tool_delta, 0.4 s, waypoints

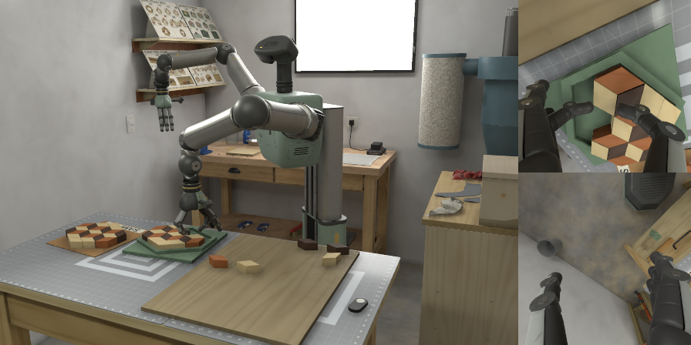R -449 297 2204, 0 100 0, 33 0 -94, 126, tips 0 -75 145, 23 74 147, 0 74 147, -23 74 147. L -227 558 1480, 1 100 0, -78 0 -62, 31, tips 0 26 129, 23 -85 142, 0 -22 131, -23 -85 142. Base. Camera 1570, -1 23 97, 100 2 0

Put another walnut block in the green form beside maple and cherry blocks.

R501500500500500500500 L500498480500500500512t500505500i500485490m500493500r500484488 B500500500
